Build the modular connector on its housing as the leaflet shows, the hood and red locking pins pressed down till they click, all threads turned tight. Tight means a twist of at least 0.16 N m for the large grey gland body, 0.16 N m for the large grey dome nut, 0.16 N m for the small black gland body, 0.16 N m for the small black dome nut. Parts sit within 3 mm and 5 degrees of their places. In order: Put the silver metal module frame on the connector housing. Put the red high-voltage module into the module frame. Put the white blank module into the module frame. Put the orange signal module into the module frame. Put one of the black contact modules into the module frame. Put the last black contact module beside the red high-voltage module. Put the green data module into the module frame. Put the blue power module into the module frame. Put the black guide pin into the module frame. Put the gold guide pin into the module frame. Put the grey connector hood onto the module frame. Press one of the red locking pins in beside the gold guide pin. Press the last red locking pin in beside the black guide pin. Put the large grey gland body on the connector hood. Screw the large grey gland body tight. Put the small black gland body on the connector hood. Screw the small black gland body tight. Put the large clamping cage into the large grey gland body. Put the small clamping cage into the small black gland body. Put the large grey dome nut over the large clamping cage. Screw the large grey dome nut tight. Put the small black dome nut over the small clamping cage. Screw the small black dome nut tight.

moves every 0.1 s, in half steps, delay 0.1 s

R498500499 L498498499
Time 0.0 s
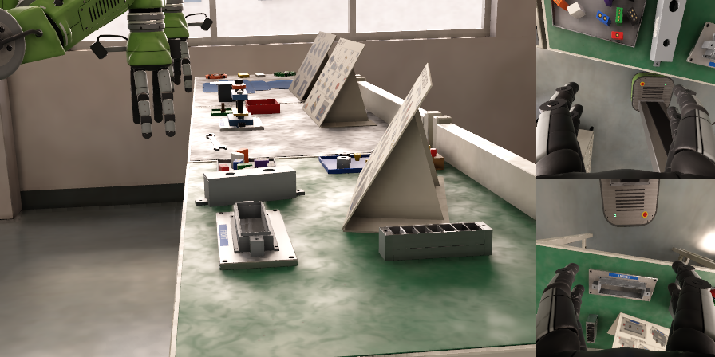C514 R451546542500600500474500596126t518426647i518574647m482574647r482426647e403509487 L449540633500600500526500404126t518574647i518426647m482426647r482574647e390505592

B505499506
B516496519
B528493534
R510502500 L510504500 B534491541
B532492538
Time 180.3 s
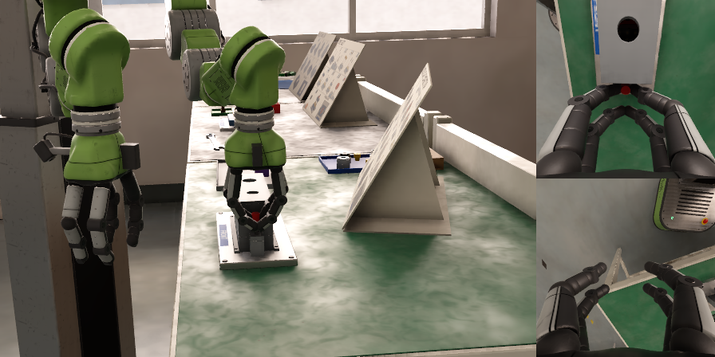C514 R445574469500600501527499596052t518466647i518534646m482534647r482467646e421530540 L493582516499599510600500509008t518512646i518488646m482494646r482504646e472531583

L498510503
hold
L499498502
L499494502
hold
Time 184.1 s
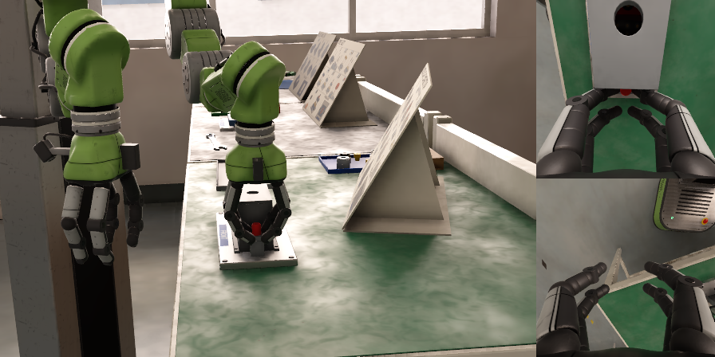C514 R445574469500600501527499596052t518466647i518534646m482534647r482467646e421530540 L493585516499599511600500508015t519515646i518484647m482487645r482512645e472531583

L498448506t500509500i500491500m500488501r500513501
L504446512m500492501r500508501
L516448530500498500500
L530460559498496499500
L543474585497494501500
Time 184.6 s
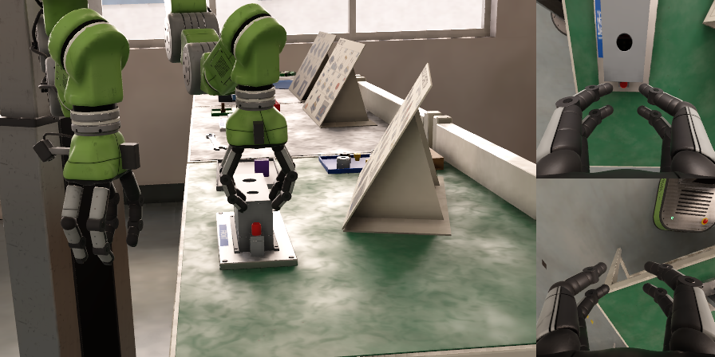C514 R445574469500600501527499596052t518466647i518534646m482534647r482467646e421530540 L495571520500600509600499509036t519526646i518474647m482473646r482527646e473528588

L547488602497494501500
L548498610498494499500m500501500r500499500
L546506614500492500500
L545508611499492502500
L545510611498492499500
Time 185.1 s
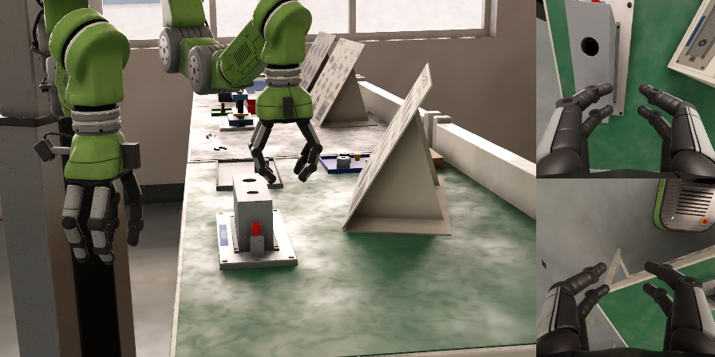C514 R445574469500600501527499596052t518466647i518534646m482534647r482467646e421529540 L507569548500600505599500516036t519526646i518474647m482474646r482526647e473532612

L545510611498492499500
L546510614500494500500
L546510614499494502500
L545510611497492501500
L541508600498494499500
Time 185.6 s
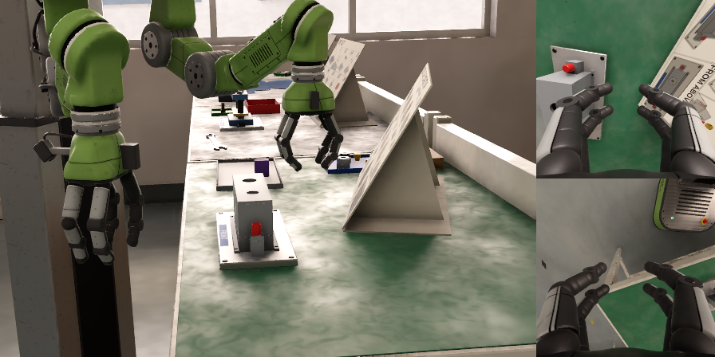C514 R445574469500600501527499596052t518466647i518534646m482534647r482467646e421530540 L519572577499600501598500522036t519526646i518474647m482474646r482526647e469537630

L530506576501496498500
L519506550501496498500
L512504528
L506502516
hold
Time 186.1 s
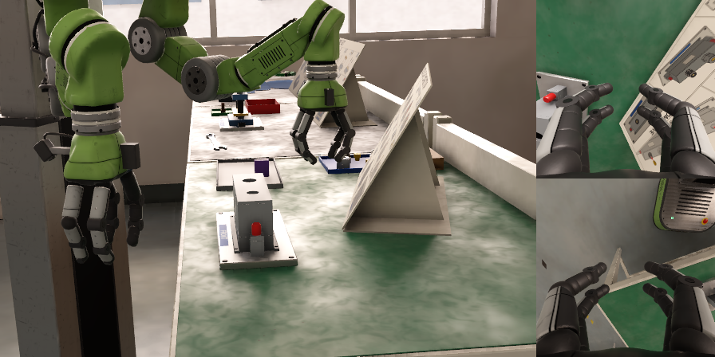C514 R445574469500600501527499596052t518466647i518534646m482534647r482467646e421530540 L526573592500600500597500526036t519526646i518474647m482474646r482526647e468538635

hold
L499500502500500500500
hold
R499496502 L499496502
R499486502e500488500 L499486502e500484500
R499472502e500472500 L499472502e500470500
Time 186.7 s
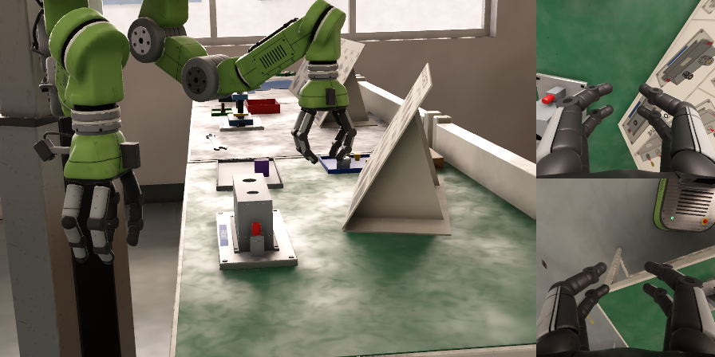C514 R445573469500600501527499596052t518466647i518534646m482534647r482467646e421529540 L526572593500600500597500526036t519526646i518474647m482474646r482526647e468537635

R499458502e500460500 L496458502e500458500
R498448503e500452500 L496448502e500450500
R498442503e501448498 L499444502e501446498
R499448502e501452498 L499450502e501450498
R499456502e501456498 L499456502e501456498
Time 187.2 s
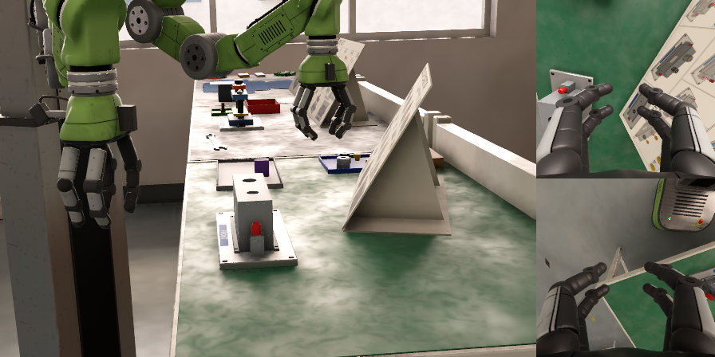C514 R445559469500600501527499596052t518466647i518534646m482534647r482467646e421516540 L525559593500600500597500526036t519526646i518474647m482474646r482526647e468524635

R499458502e500458500 L499458502e501458498
R499458502e500458500 L499458502e501458498
R499462502e500462500 L499462502e500462500
R498472503e501468503 L499472502e500472500
hold
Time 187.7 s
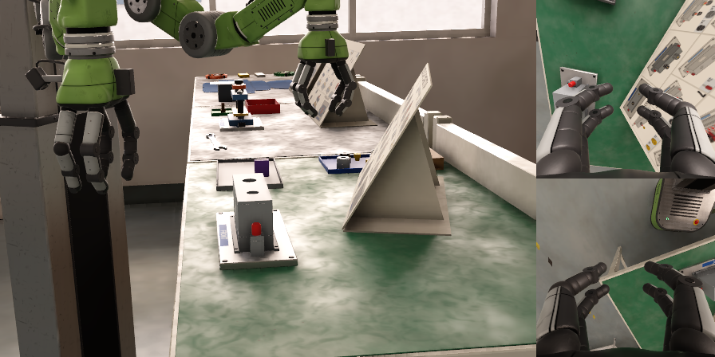C514 R445549469500600501527499596052t518466647i518534646m482534647r482467646e421505540 L526549592500600500597500526036t519526646i518474647m482474646r482526647e468514635

hold
Re500500500 Le500500500
hold
hold
L527502514
L558508525e532494493
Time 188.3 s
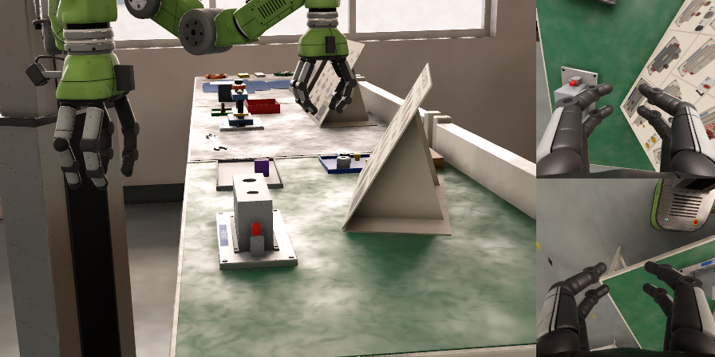C514 R445549469500600501527499596052t518466647i518534646m482534647r482467646e421505540 L526549593500600500597500526036t519526646i518474647m482474646r482526647e469514635

L579514544e539490495
R502498501 L587516564e540492501
L575516585e530494513
L558514603e517500524
L540512612
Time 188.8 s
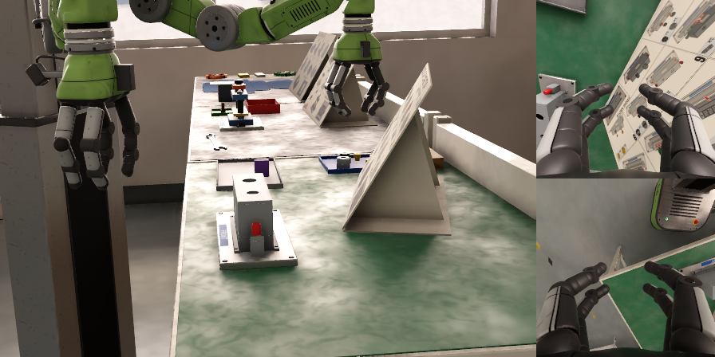C514 R445549469500600501527499596052t518466647i518534646m482534647r482467646e421504540 L546553609499600500597501526036t519526646i518474647m482474646r482526647e478511637

L528512616499500497500
L521516618498500499500
L518520619498500499500
L516524618499500497500
L518528616499500497500
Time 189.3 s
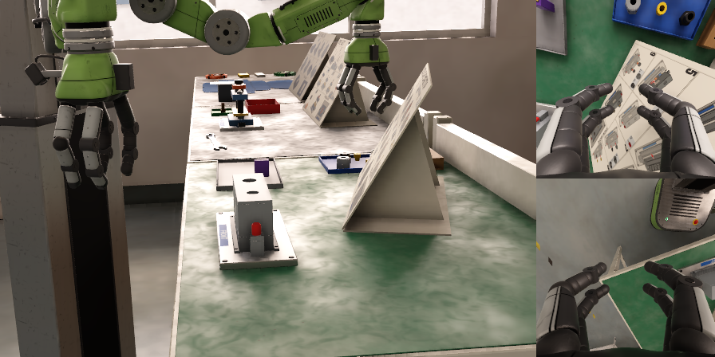C514 R445549469500600501527499596052t518466647i518534646m482534647r482467646e421504540 L553557640500600498597501525036t519526646i518474647m482474646r482526647e479516646

L519536614498500499500
L519542610497500498500
L524550606
L531556601499500497500
L538562594499500497500
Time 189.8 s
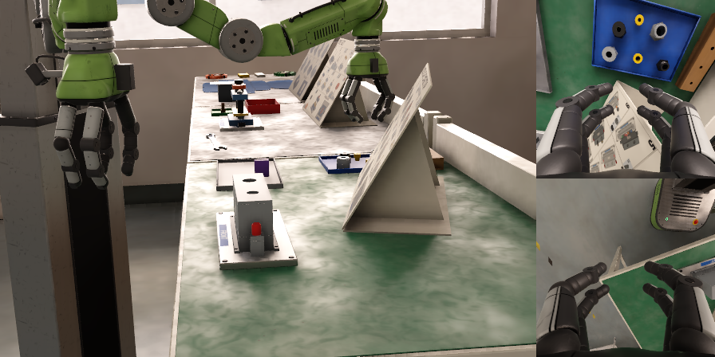C514 R445549469500600501527499596052t518466647i518534646m482534647r482467646e421504540 L559569669500600495597501525036t519526646i518474647m482474646r482526647e487520655

Re500498500 L540564583498500496500e545514538
L533550561e537508530
Re500500500 L522534542e525504520
L513518523
L505508511
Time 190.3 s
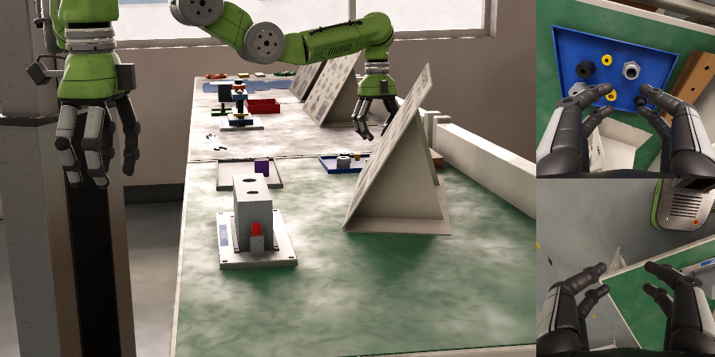C514 R445549469500600500527500596052t518466647i518534646m482534647r482467646e421504540 L568583687501600493597501525036t519526646i518474647m482474646r482526647e496521663

hold
L497500501
hold
hold
hold
hold
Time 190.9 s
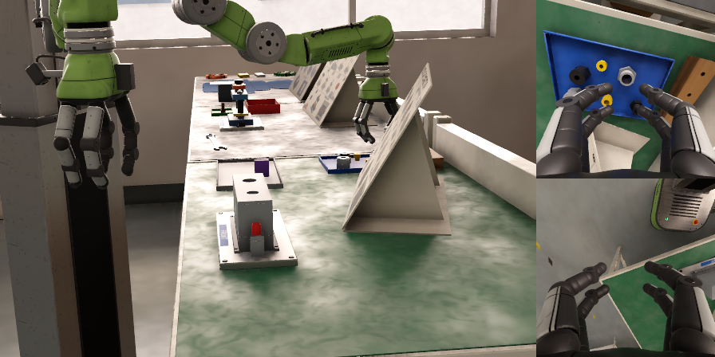C514 R445549469500600500527500596052t518466647i518534646m482534647r482467646e421504540 L568583687502600494597500525036t519526646i518474647m482474646r482526647e496521663

hold
L498498496
hold
hold
hold
L499512502
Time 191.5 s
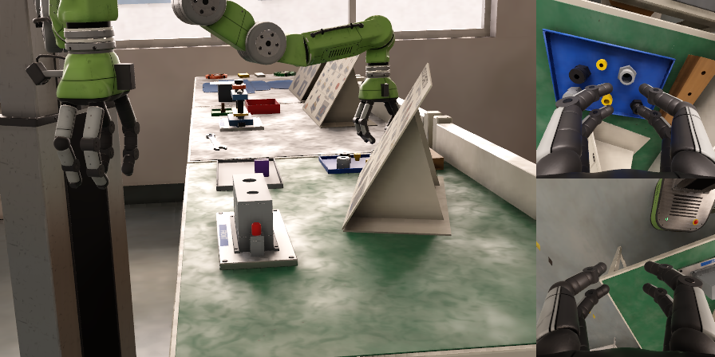C514 R445549469500600500527500596052t518466647i518534646m482534647r482467646e421504540 L568583687502600494597500525036t519526646i518474647m482474646r482526647e496522663

L498526503499498502500
L498528503
L499524502
L500522500
L497520501
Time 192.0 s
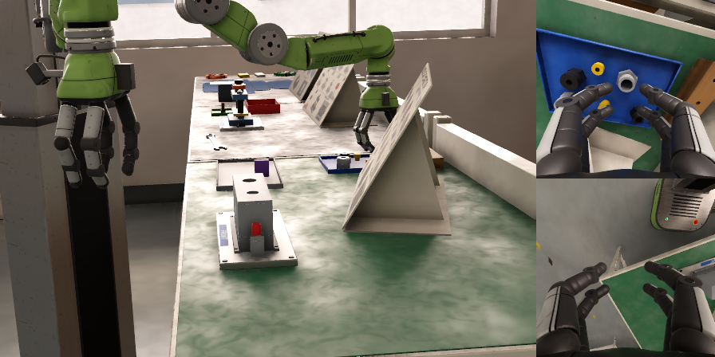C514 R445549469500600500527500596052t518466647i518534646m482534647r482467646e421504540 L569591687501600493597501526036t519526646i518474647m482474646r482526647e497522663

L497510501
hold
L498498499
hold
Lt500498500i500503500m500502500r500497500
Lt500492500i500508500m500508500r500492500
Lt500489500i500512500m500511500r500488500
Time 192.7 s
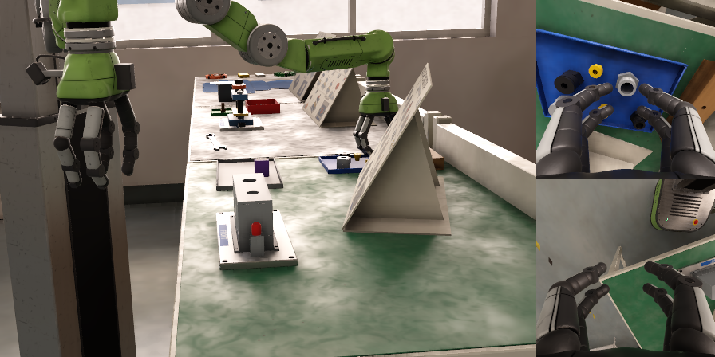C514 R445549469500600500527500596052t518466647i518534646m482534647r482467646e421504540 L569592687501600493597501526033t519524646i518475647m482475646r482524647e496523663

Lt500492500i500508500m500508500r500492500
Lt500497499i500507498m500506498r500494498
Lt500491495i500516493m500512494r500488494
Lt500485492i500524488m500519490r500480490
Lt500484493
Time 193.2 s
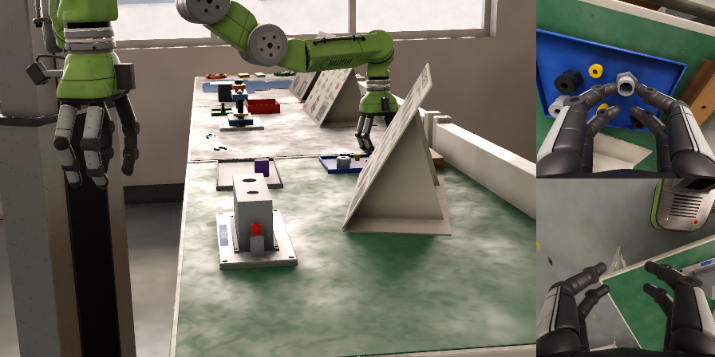C514 R445549469500600500527500596052t518466647i518534646m482534647r482467646e421504540 L568592687501600493597501526019t519518646i518483646m482491643r482508643e496523663

L499496502t500482493i500523490m500511496
L498480499500496500500
L496462495500488500500
L486446478502468501500i500524490m500511495r500489495
L474438460502448504500
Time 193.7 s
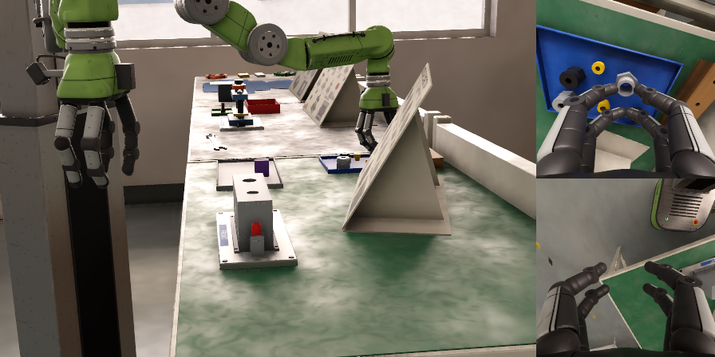C514 R445549469500600500527500596052t518466647i518534646m482534647r482467646e421504540 L568587687502600493594501533018t519517646i518483646m482494642r482505642e494522662

L467438441501436506500
L464442425501432506500
L465448413501430506500
L467456407500430507500
L470462402499428504500
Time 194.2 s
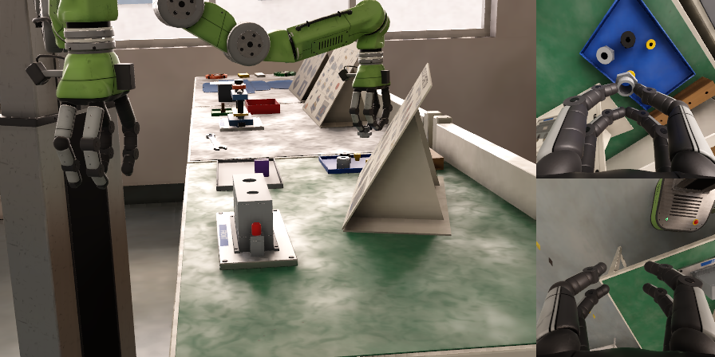C514 R445549469500600500527500596052t518466647i518534646m482534647r482467646e421504540 L560571668502600497558502581018t519517646i518483646m482494642r482505642e484520652

L472466399499430504500
L474470395499430504500
L475474391499428504500
L475480388499430504500
L472484384501430503500e490480472
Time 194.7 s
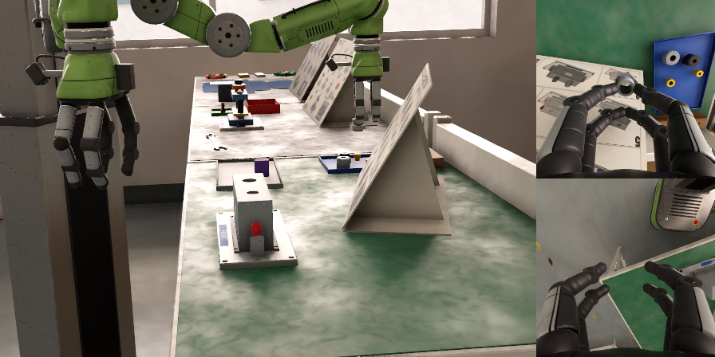C514 R445549469500600500527500596052t518466647i518534646m482534647r482467646e421504540 L554563640501600499496501600018t519517646i518483646m482494642r482505642e477514644

Re501506498 L468488386501430503500e492484473
L466490387501430503500
L457496389501432503500
L448498392502432501500
L438498399502434501500e483490479
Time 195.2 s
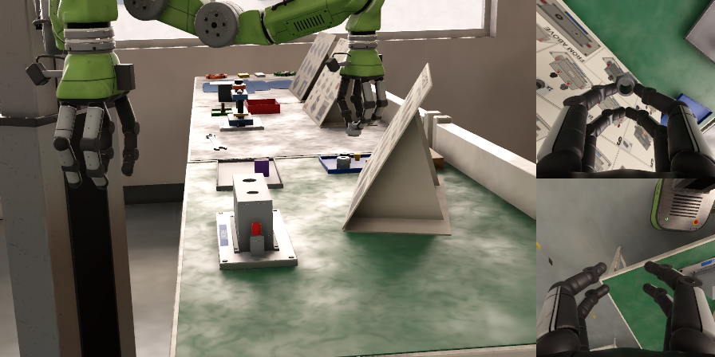C514 R445549469500600500527500596052t518466647i518534646m482534647r482467646e421505540 L545561609499600502436498577018t519517646i518483646m482494642r482505642e474508637

L428500403500434500500e480500479
L420500411501434498500e477504484
L412502420503436499500e475504488
L404502427502438501500e474504492
L401502432500438500500e473504494
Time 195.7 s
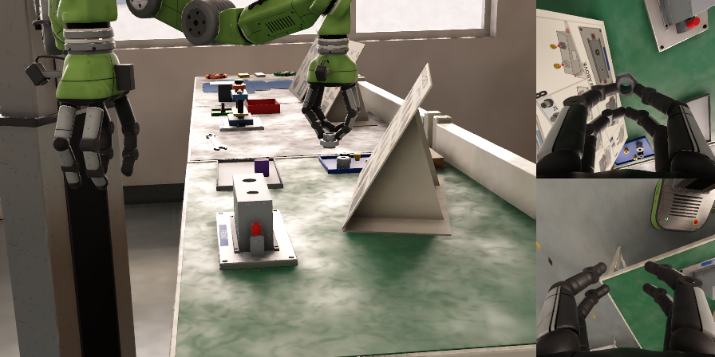C514 R445549469500600501527499596052t518466647i518534646m482534647r482467646e421505540 L525561584499600504404498527018t519517646i518483646m482494642r482505642e468509633

L397502437501436498500e475504495
L394502442503438499500e478502493
L395500445503440499500e481498489
L398502447503442499500e485500487
L421502460500454500500e489500488
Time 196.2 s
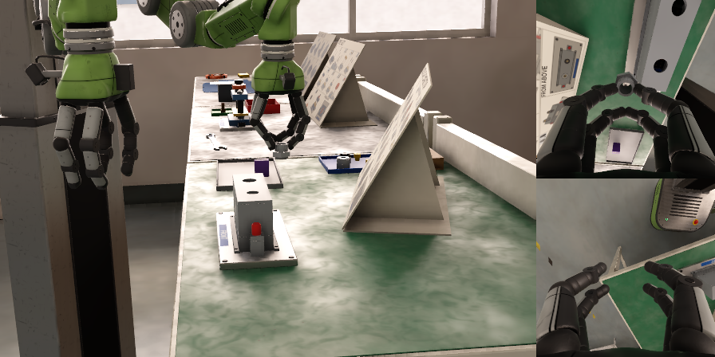C514 R445549469500600501527499596052t518466647i518534646m482534647r482467646e421505540 L498561568499600507405501470018t519517646i518483646m482494642r482505642e462509630

L445502474500470500500e491500492
L469500486499482502500
L483500493499490502500
hold
hold
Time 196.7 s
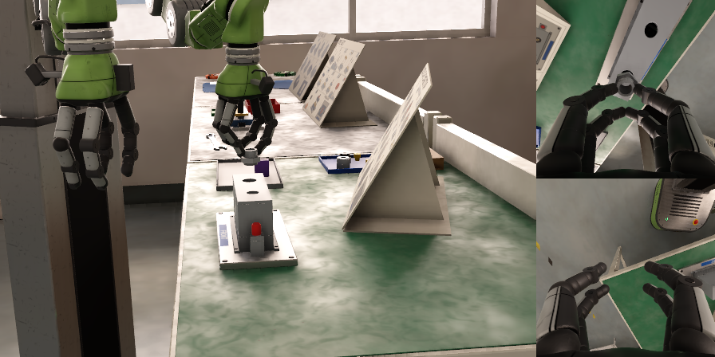C514 R445549469500600501527499596052t518466647i518534646m482534647r482467646e421505540 L487561562498600507413501450018t519517646i518483646m482494642r482505642e461509629

hold
hold
hold
L498500506
hold
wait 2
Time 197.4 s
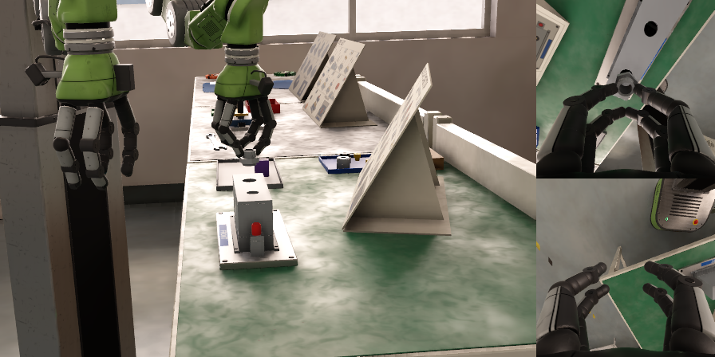C514 R445549469500600501527499596052t518466647i518534646m482534647r482467646e421505540 L487562562497600506413501450018t519517646i518483646m482494642r482505642e460509629

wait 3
L499502502
L498506503498500499500
L497508505
L498510506498500499500
L499510504
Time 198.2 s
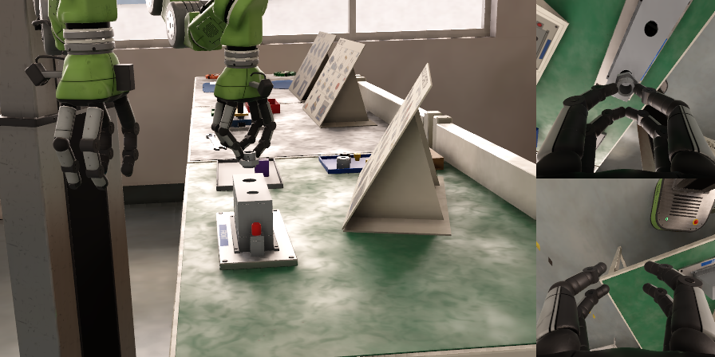C514 R445549469500600501527499596052t518466647i518534646m482534647r482467646e421505540 L487563562498600506413501450018t519517646i518483646m482494642r482505642e460510630

L498510503
L499510502
L499512502
L499512502
L499510502
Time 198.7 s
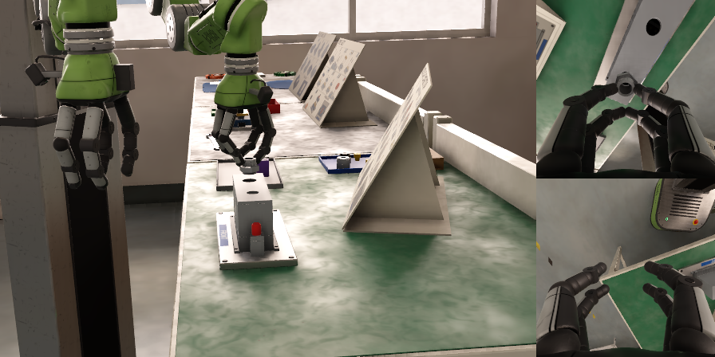C514 R445549469500600501527499596052t518466647i518534646m482534647r482467646e421505540 L487566562498600506413501450018t519517646i518483646m482494642r482505642e460511630

L498508503
L498510503
L499510504
L501506503
hold
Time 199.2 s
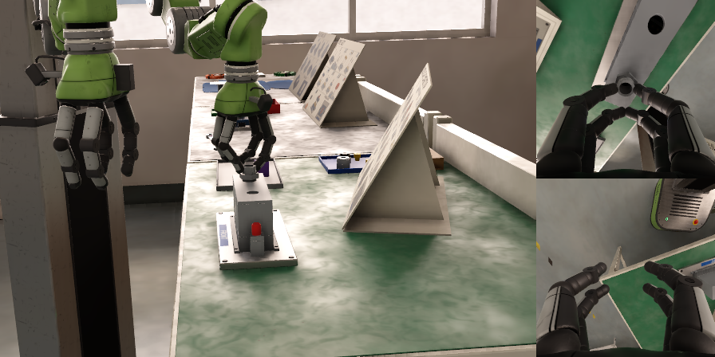C514 R445549469500600501527499596052t518466647i518534646m482534647r482467646e421505540 L487569562498600506413501450018t519517646i518483646m482494642r482505642e460512630

hold
L505502503500528500500
L508500506500558500500
L513500506500584500500
L517500504500602500500t499484494i501525489
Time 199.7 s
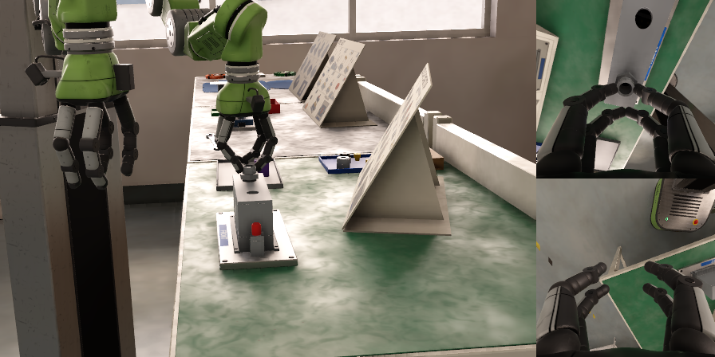C514 R445549469500600501527499596052t518466647i518534646m482534647r482467646e421505540 L489569563500600506401501486018t519517646i518482646m482494642r482505642e460514631

L517500500500608500500
L517500497500608500500
L514500493500610500500
L511500491500610500500
L510500490500610500500
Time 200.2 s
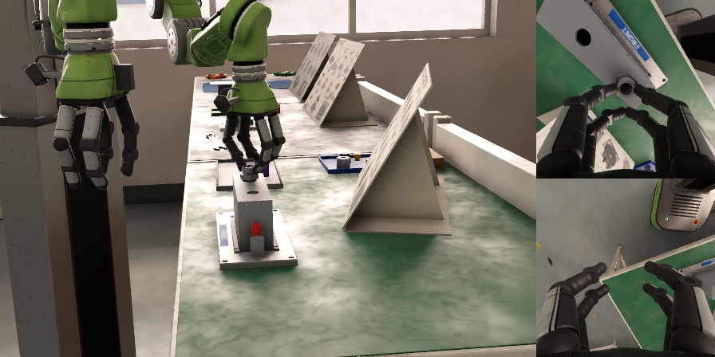C514 R445549469500600501527499596052t518466647i518534646m482534647r482467646e421505540 L493569561505600503437501577018t518517646i518483646m482494642r482505642e461519630

L507500486500610500500
L503500485498610499500
L499500484498610499500
L496500485500610500500
L493500486500610500500
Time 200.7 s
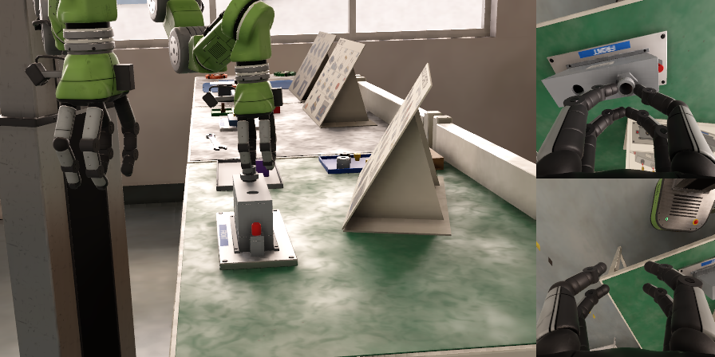C514 R445549469500600501527499596052t518466647i518534646m482534647r482467646e421505540 L494569556504600497534501594018t518517646i518483646m482494642r482505642e462523627

L489500488498610499500
L487500491498610499500
L483500493500610500500
L483500496500610500500
L483500500500610500500
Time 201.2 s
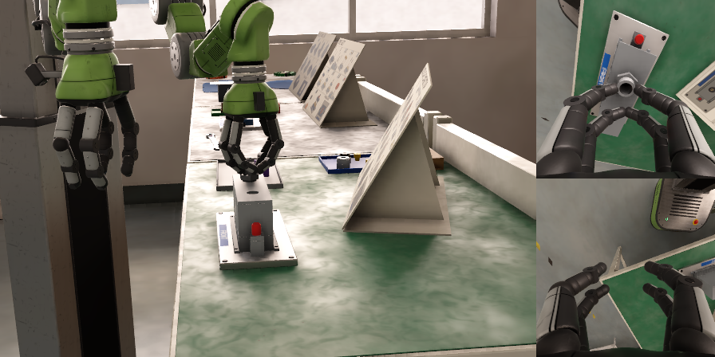C514 R445549469500600501527499596052t518466647i518534646m482534647r482467646e421505540 L490569553500600495598501519018t518517646i518483646m482494642r482505642e462526626

L481500504500610500500
L483500508500610500500
L483500510500608500500
L485500514500610500500
L489500517499610502500
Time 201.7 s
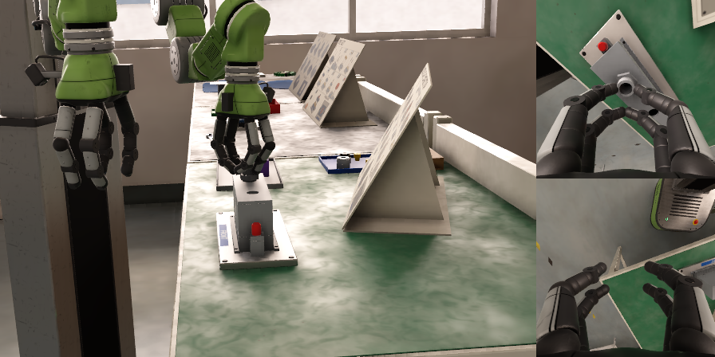C514 R445549469500600501527499596052t518466647i518534646m482534647r482467646e421505540 L486569555496600498567501425018t518517646i518483646m482494642r482505642e462528625

L492500519499608502500
L495500518500606500500
L496500517500592500500
L498500513500570500500
L500500507500540500500
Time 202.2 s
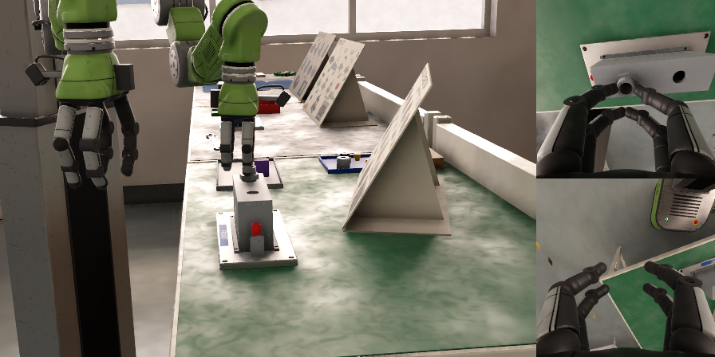C514 R445549469500600501527499596052t518466647i518534646m482534647r482467646e421505540 L484569559495600502484501401018t518517646i518483646m482494642r482505642e461530626

L499500504
Lt501484493i499525489
Li499525489
Lt500487495i499519492m500508496r500491496
L499502502500502500500t500496499i500507498m500503499r500497499
L499502502500504500500t499501500i500499500m500499500r500501500
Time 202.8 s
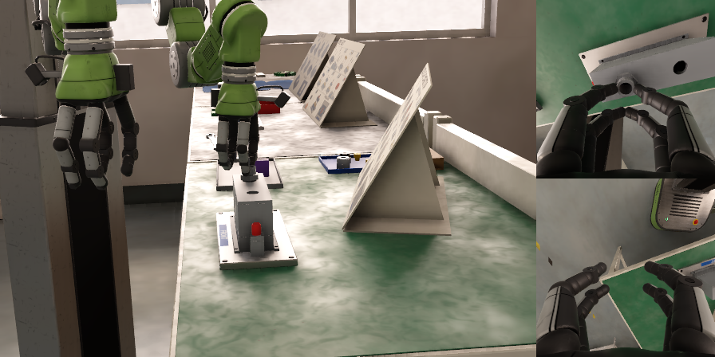C514 R445549469500600501527499596052t518466647i518534646m482534647r482467646e421505540 L484569559495600502478501402019t519517646i518482646m482494642r482506642e461530626

L501500503500500500500t500502500m500499500r500501500
Lt500502500i500499500m500498500r500502500
L499500502500498500500t500502500i500499500m500498500r500502500
L499500502500494500500t500505500i500495500m500492501r500508501
L498498499500472500500t500506500i500492500m500487503r500514503
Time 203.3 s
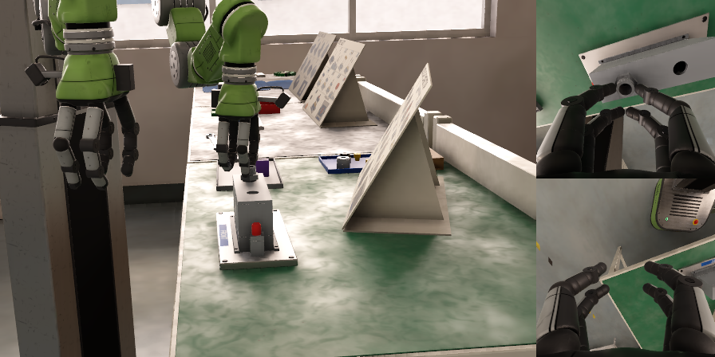C514 R445549469500600501527499596052t518466647i518534646m482534647r482467646e421505540 L485570559495600502480501402026t518521647i518479647m482490643r482510643e461530626

L498498496498444499500i500495500m500487503r500514503
L500498490497418501500m500490503
L502498487497400501500t500501500m500494502r500506502
L505500489497392501500r500503501
L507500490498390499500m500498500
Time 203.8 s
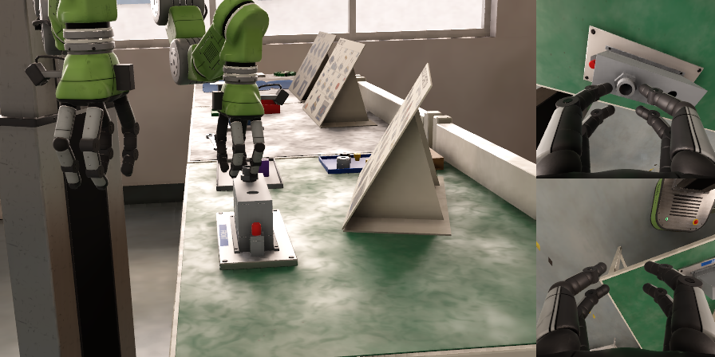C514 R445549469500600501527499596052t518466647i518534646m482534647r482467646e421505540 L485570555495600497554500416036t518526647i518474647m482475647r482525647e461528627

L512498493498390499500r500501500
L512498496498390499500
L514498497497390501500
L514498500497390501500
L515498503498390499500
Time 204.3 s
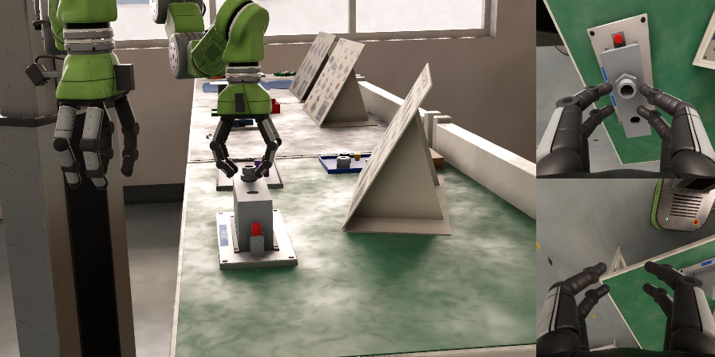C514 R445549469500600501527499596052t518466647i518534646m482534647r482467646e421505540 L489570554501600494600500505036t518526647i518474647m482474646r482526647e461525627

L514500507498390499500
L512498511498390499500
L511498512498390499500
L510498514498390499500
L506500516499390502500
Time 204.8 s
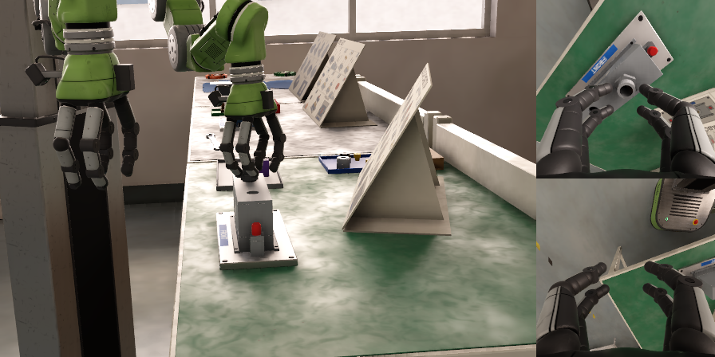C514 R445549469500600501527499596052t518466647i518534646m482534647r482467646e421505540 L493570556507600497546499589036t518526647i518474647m482474646r482526647e461520628

L503498517499390502500e499488502
L499498519500390500500
L498498518500390500500
L495500518498390499500
L492500516498390499500
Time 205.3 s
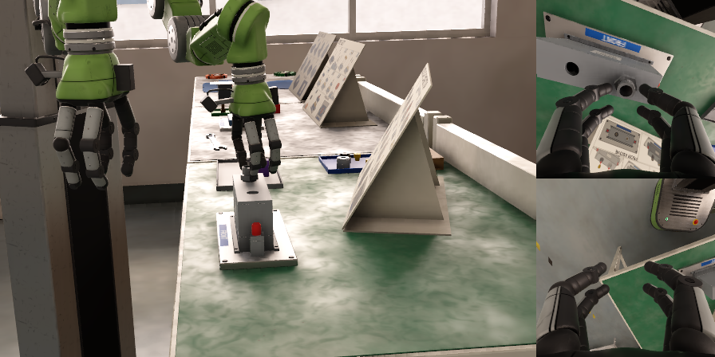C514 R445549469500600501527499596052t518466647i518534646m482534647r482467646e421505540 L493570560506600504448500585036t518526647i518474647m482474646r482526647e461516629

L488498514500392500500
L489498509500408500500
L490500508500430500500
L494498505499460502500e500498500
hold
